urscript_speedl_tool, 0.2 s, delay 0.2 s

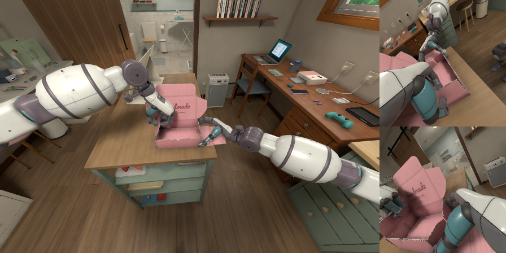R 46 494 435, -91 42 -6, -7 -1 100, 119, tips 22 -17 149, 30 132 148, 6 132 155. L -140 432 425, -27 96 -2, -96 -27 -8, 0, tips 25 -37 135, 29 -56 132, 9 -56 79. Base. Head -6 46. Camera 524, 0 72 70, 100 0 0

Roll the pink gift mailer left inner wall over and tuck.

speedl(in_tool([0.000, 0.000, 0.000, 0.00, 0.00, 0.00]), a=5) # right
rq_move(12) # right
set_thumb([0.000, 0.000, 0.000]) # right
set_index([0.000, 0.000, 0.000]) # right
set_middle([0.000, 0.000, 0.000]) # right
speedl(in_tool([0.000, 0.000, 0.000, 0.00, 0.00, 0.00]), a=5) # left
rq_move(106) # left
set_thumb([-0.009, 0.139, 0.009]) # left
set_index([-0.013, -0.140, -0.002]) # left
set_middle([0.000, 0.001, 0.040]) # left
set_base([0.000, 0.000, 0.00])
set_head([0.00, 0.00])
